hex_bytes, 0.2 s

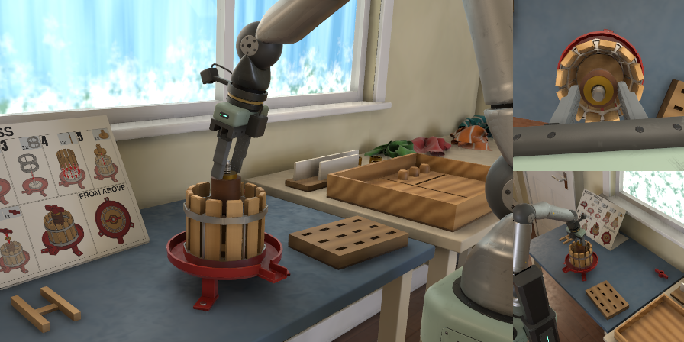R -45 219 920, -22 97 12, 49 0 87, 50. Base. Camera 434, 1 23 97, 100 -3 0

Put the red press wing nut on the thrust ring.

8157F67EC8008008008B9800800800
